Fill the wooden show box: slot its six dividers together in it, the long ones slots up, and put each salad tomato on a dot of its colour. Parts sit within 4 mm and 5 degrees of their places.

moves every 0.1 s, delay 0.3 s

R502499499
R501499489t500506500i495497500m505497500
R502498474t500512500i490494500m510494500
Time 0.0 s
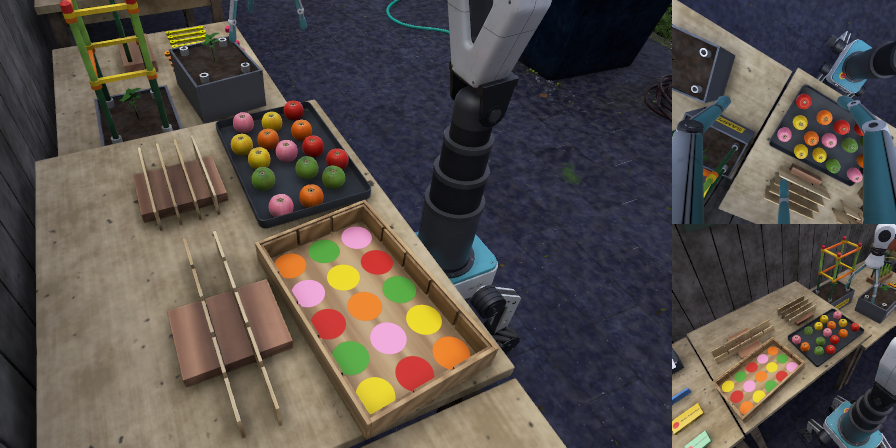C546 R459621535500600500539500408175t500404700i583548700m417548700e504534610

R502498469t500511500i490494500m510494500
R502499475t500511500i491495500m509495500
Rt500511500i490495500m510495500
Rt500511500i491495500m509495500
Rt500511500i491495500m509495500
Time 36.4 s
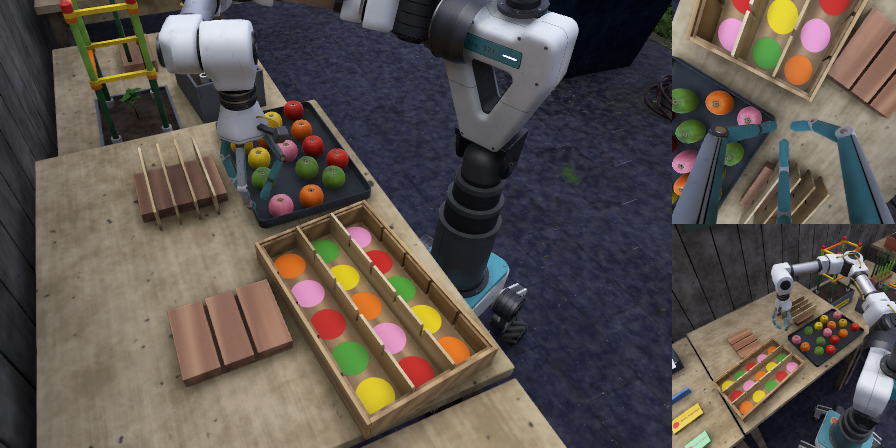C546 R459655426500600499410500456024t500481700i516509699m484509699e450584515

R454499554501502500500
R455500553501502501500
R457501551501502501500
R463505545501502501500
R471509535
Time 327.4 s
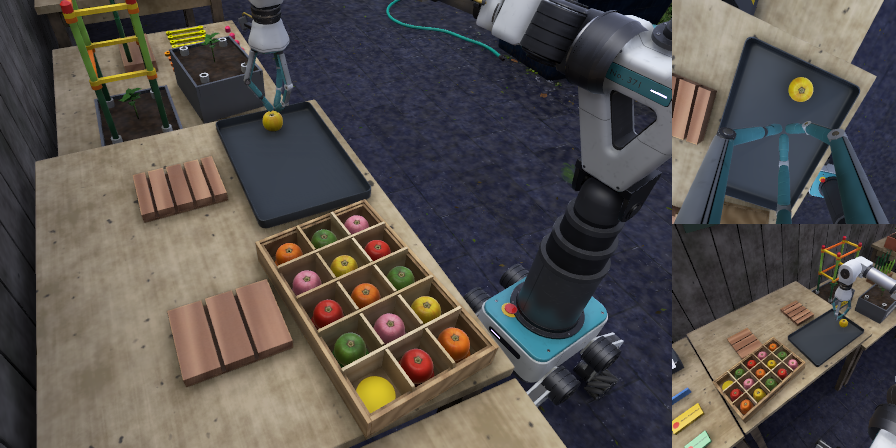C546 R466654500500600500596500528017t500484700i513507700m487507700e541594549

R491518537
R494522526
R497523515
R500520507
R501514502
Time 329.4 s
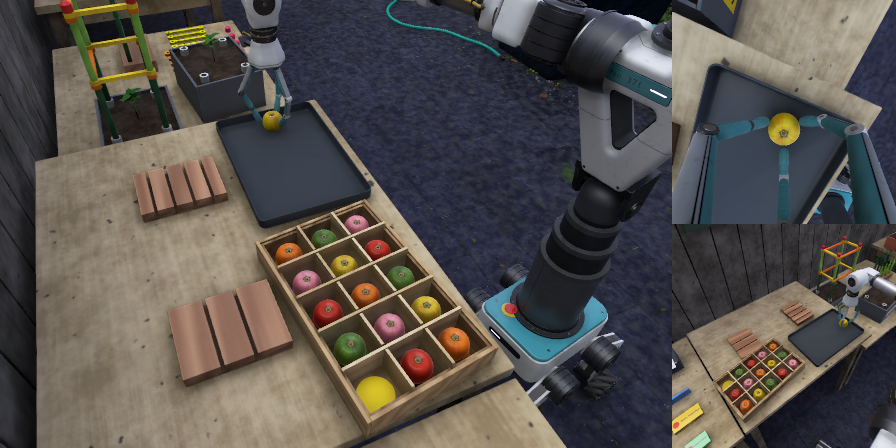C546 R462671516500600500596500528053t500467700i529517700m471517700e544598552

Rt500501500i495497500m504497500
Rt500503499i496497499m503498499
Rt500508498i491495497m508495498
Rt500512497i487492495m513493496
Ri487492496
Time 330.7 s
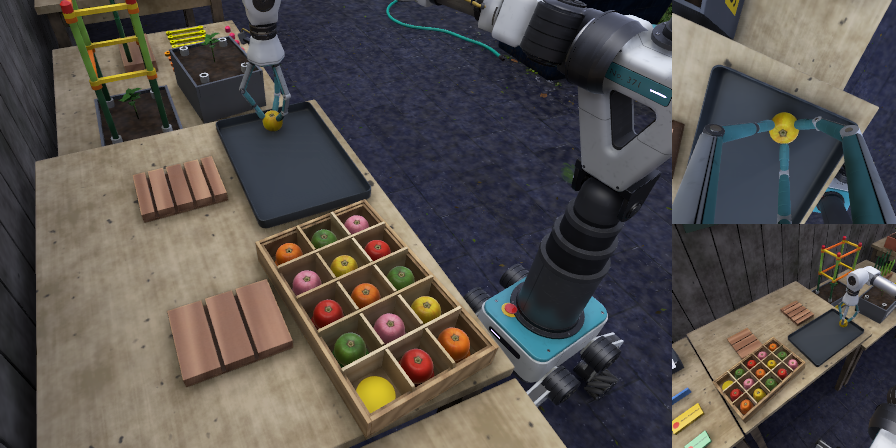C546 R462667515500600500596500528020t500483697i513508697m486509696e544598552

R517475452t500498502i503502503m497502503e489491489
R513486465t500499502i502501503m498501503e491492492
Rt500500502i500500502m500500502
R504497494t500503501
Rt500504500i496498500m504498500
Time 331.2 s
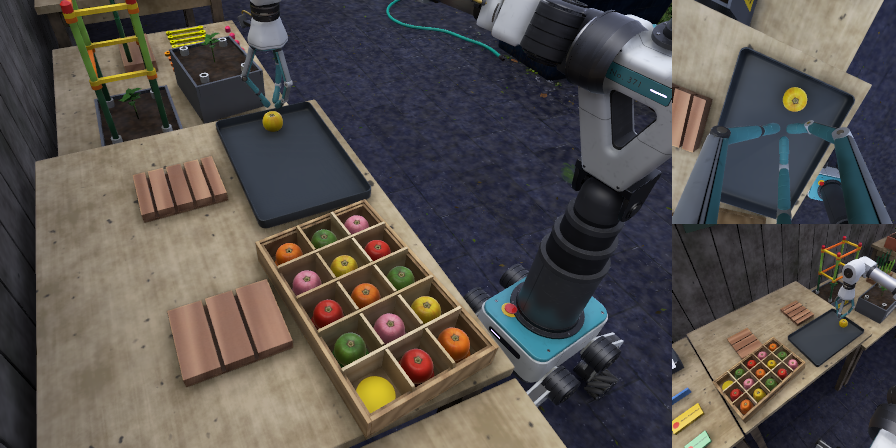C546 R466654501500600500596500528017t500484699i512507699m487508699e541595549

Rt500505500i496498500m504498500
Rt500505500i496498500m504498500
Rt500505500i496498500m504498500
Rt500505500i496498500m504498500
R501499502t500495500i505503500m496502500
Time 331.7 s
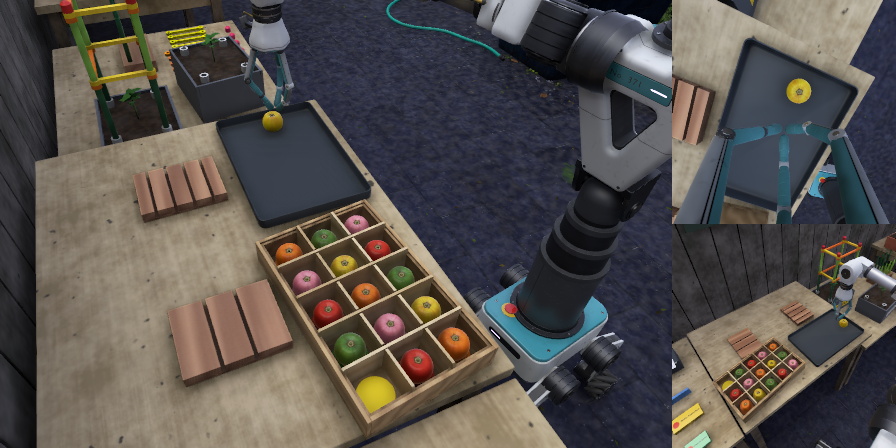C546 R466653500500600500596500528004t500491700i506504699m492505699e541594549

R498502510501501499500t500489500i510505500m491505500
R494506520501502498500t500484500i514508500m487508500
R489511534502504496500t500484500i515508500m485508500
R486517541503505495500t500484500i515508500m485508500
R488523537503505495500
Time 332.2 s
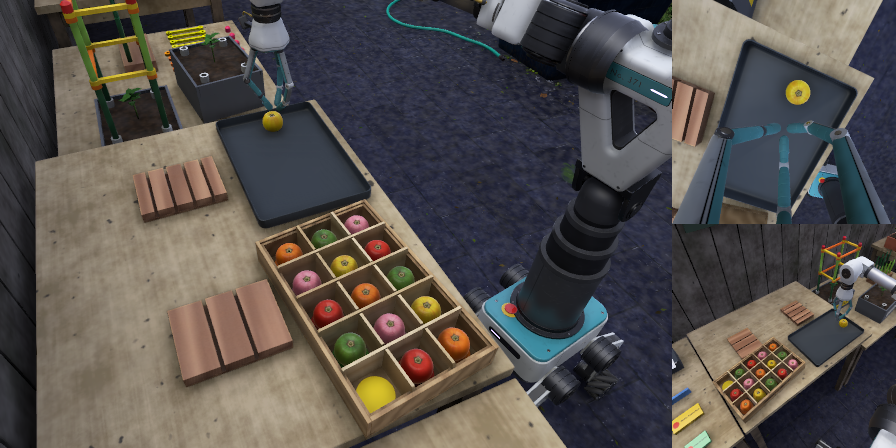C546 R466654502501600500596499527022t500482700i515509700m485509700e541594549

R492527526502504496500i505503500
R496525514m499501500
R499519506501501499500
R501511502
hold
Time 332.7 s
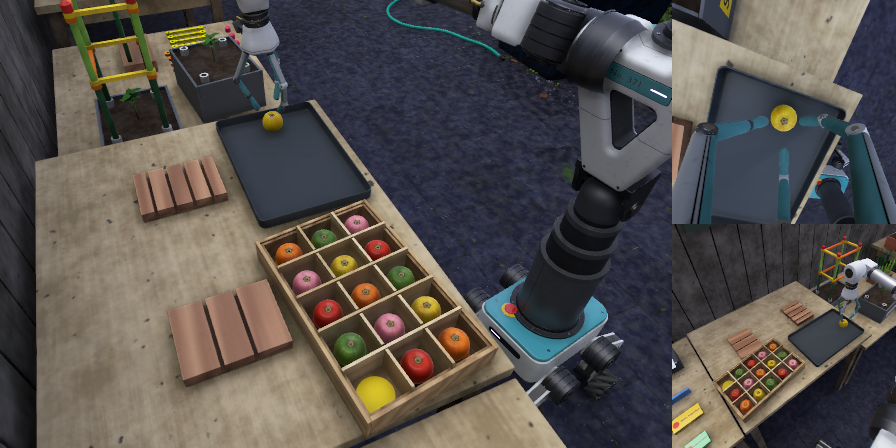C546 R461663515508600503597492522055t500466700i530517700m470517700e539596547

hold
hold
hold
R502505499
R502512499
R502516499
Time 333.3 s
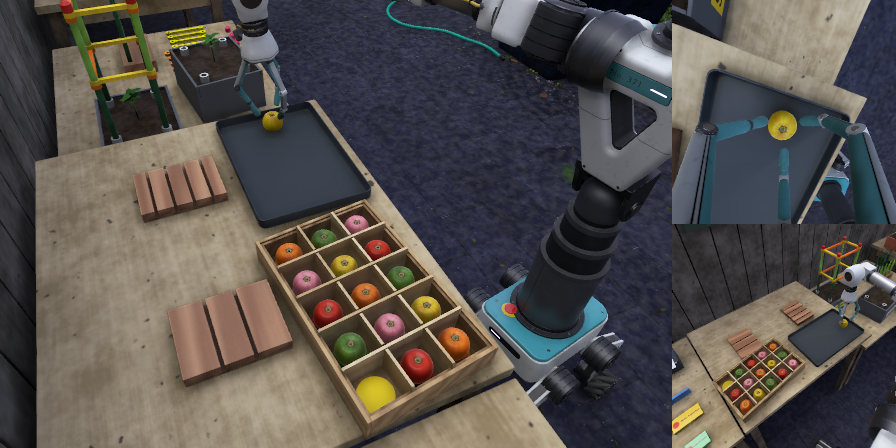C546 R461667516508600503597492521055t500466700i530517700m471517700e539596547

R502516499500501500500
R502510499
hold
hold
Rt500503500i497499500m503498500
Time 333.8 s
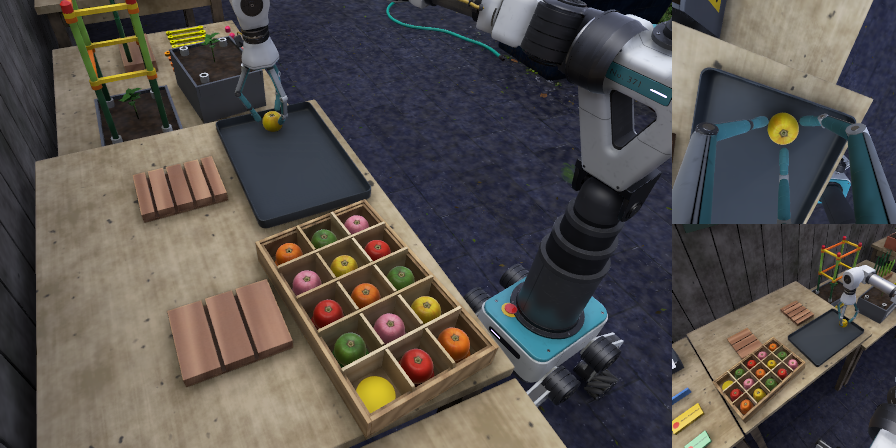C546 R462672515508600503597491521055t500466700i530517700m471517700e539597547

Rt500506500i495497500m505497500
hold
Rt500506500i495497500m505497500
Rt500503499i497498499m503499499
Rt500506498i492495498m508495498
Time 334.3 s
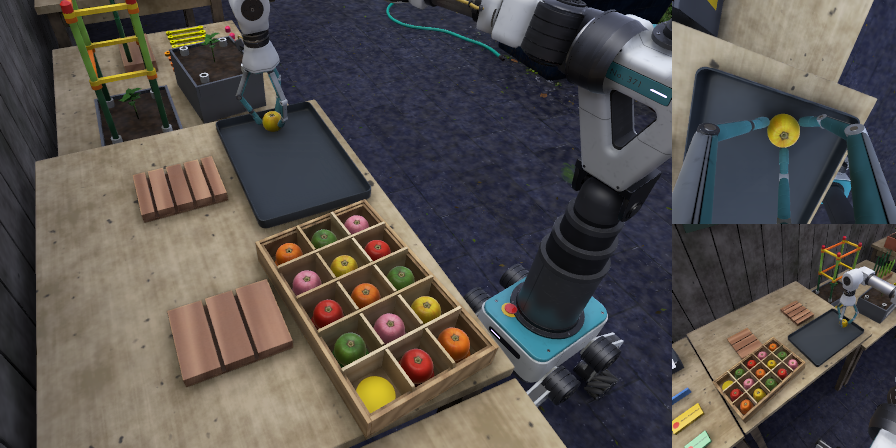C546 R461673515508600503597491521047t500470700i526515700m474515700e539597547

Rt500510497i487492496m513492496
hold
Ri487493496
hold
hold
R502489500
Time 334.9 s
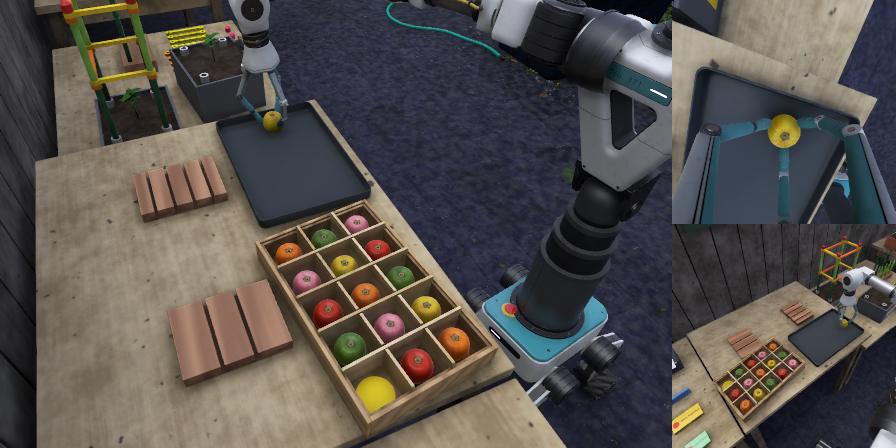C546 R461673515508600503597491521043t500472699i524514699m476514699e539597547

R502479499
R503464494
R506454487
R510454472
R515461457e491488490
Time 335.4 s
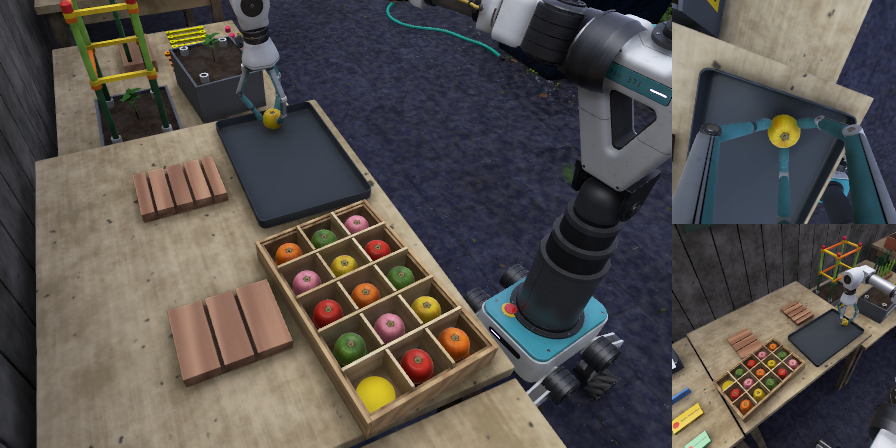C546 R462668515508600503597491521043t500472699i524514699m476514699e539597547

R520474443500499500500e488488486
R523484434
R524492430
R525496428500499500500
R525498428
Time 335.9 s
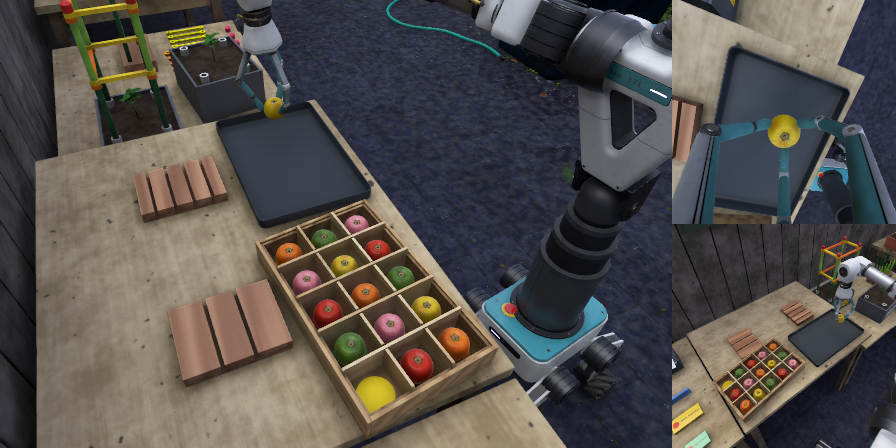C546 R467655499508600503597492521043t500472699i524514699m476514699e537592544

R525499427
R525499428
R525498427e479493465
R525498428e479493462
R525498428e479491458
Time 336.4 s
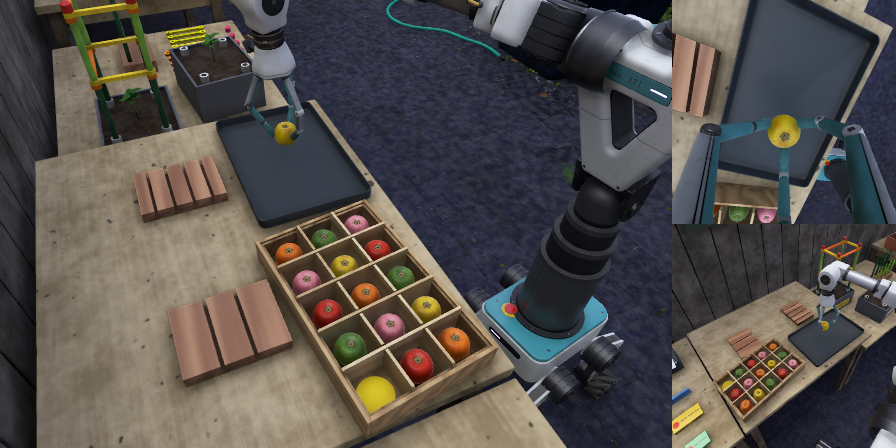C546 R475654471507600504597492522043t500472699i524514699m476514699e529590534

R526498428500499500500e480493456
R525499428e481493453
R525499427e482493449
R525498428
R525498428
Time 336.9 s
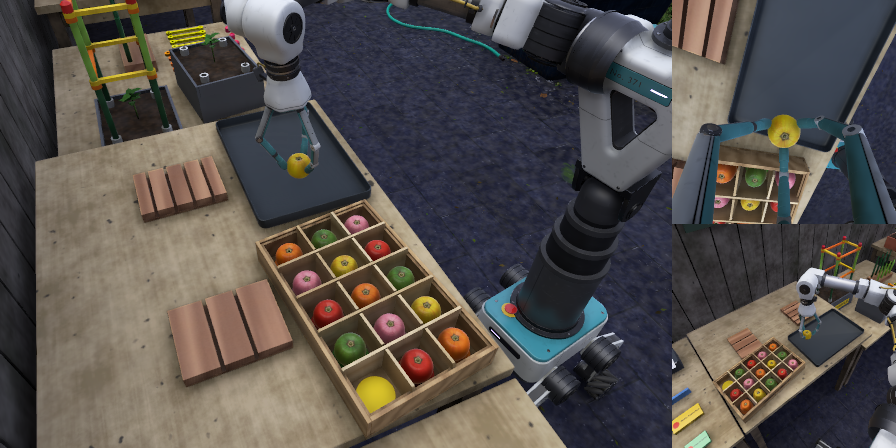C546 R484654442508600504597492523043t500472699i524514699m476514699e521587518

R525498428
R525499428499499500500
R525499427
R525499427
R525498427
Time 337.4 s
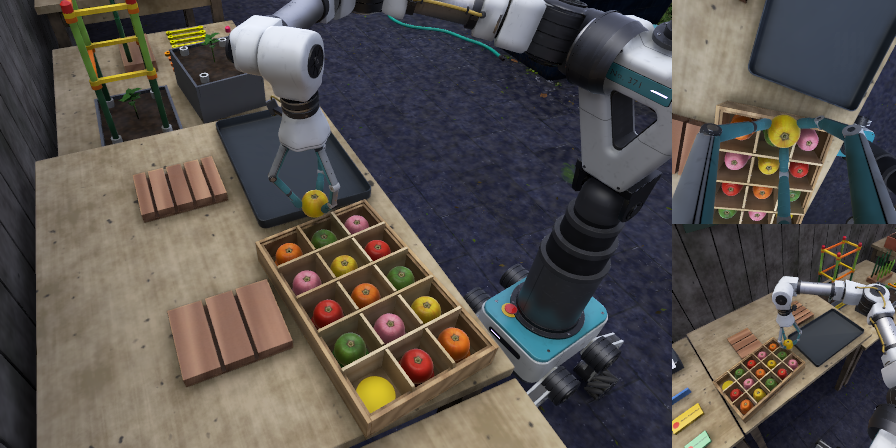C546 R493654414508600505597492523043t500472699i524514699m476514699e515584495

R525498428e503499434
R525498428500499500500e508498433
R525499428i489492497m513493496
R525498428
R525499428
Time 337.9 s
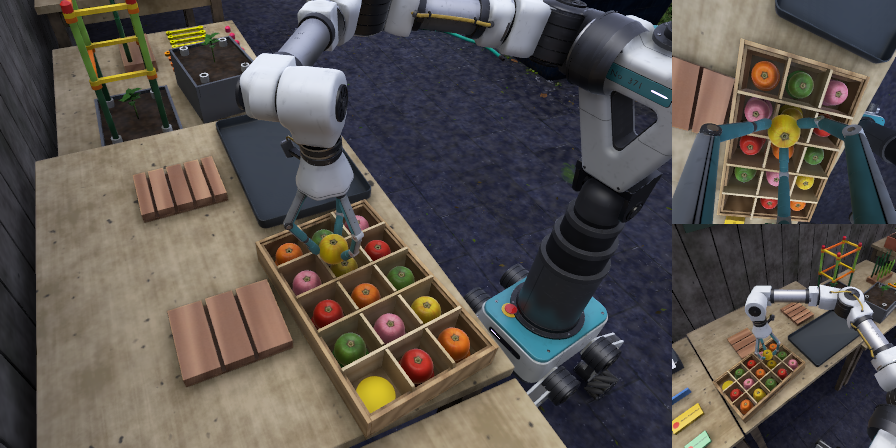C546 R502654385508600504597491524043t500472699i524514699m476514699e515583469

R525499428
R525500429
R525501430i487494497
R523506437499499501500
R520512446
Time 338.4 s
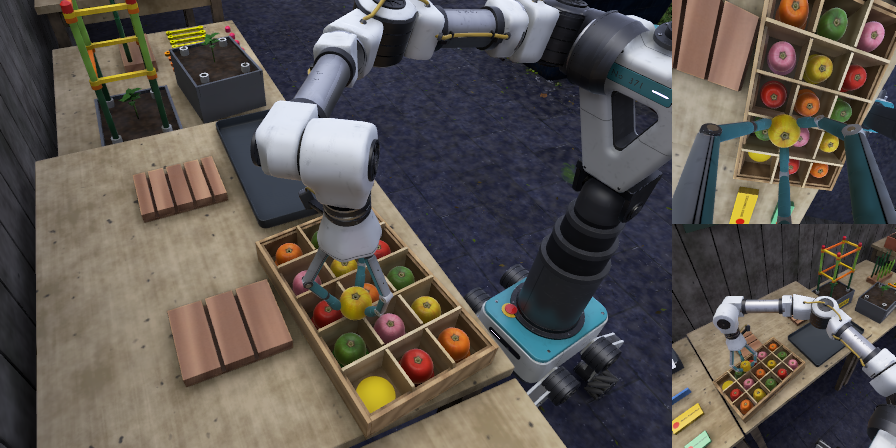C546 R511655357508600505597491524043t500472699i525514699m476514699e523584441

R514522464
R508529479
R504529492
R502523497
R502514500
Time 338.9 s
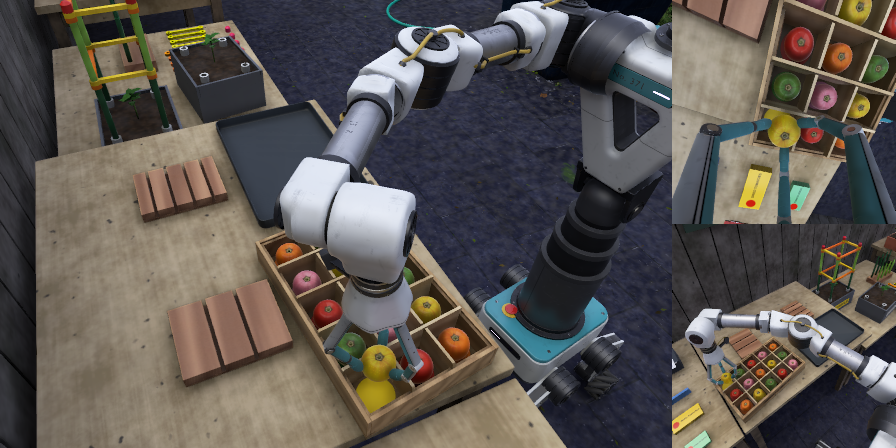C546 R517661337508600505596491525043t500472699i525514699m476514699e535590421

hold
R501502500
R501501500t500507499i490495498m509494498
Rt500502499i497498499m503498499
Rt500499500i501500500m499500500
